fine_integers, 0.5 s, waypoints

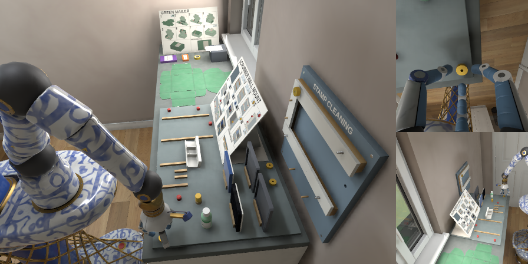R 397 -146 52, 0 0 -100, -64 -77 0, 42, tips 0 -29 146, 25 14 147, -25 15 147. Base. Camera 514 -517 801, 3 74 -67, 100 -8 -4
39716,-14559,5221,-29537,10699,28,4171,0,-2891,14631,2487,1417,14666,-2499,1476,14674,0,0,0

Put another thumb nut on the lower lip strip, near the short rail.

39646,-14509,2914,-29490,10828,28,2593,0,-2162,14629,1721,973,14670,-1684,950,14677,-2,-8,-2
